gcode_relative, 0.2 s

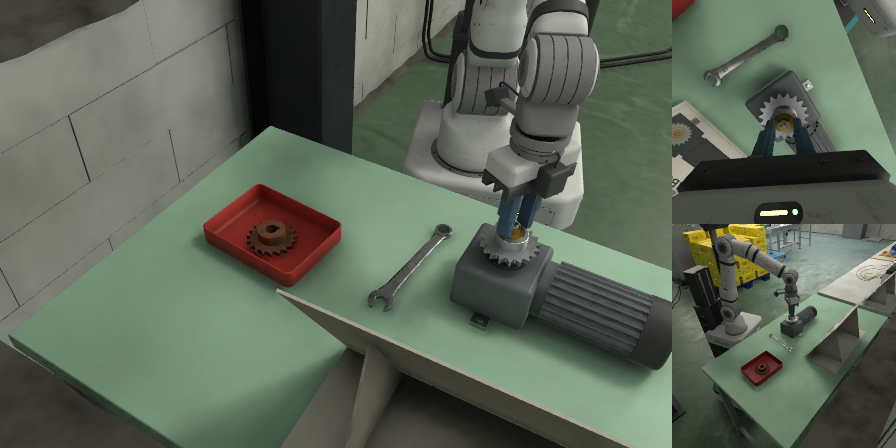R 470 69 143, -1 0 -100, -70 72 1, 25. Camera 1118 -13 686, -72 -18 -67, -26 97 1

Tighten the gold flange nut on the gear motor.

G91 G1 X0.0 Y0.0 Z0.0 A0.1 B0.0 C23.4 S25.3
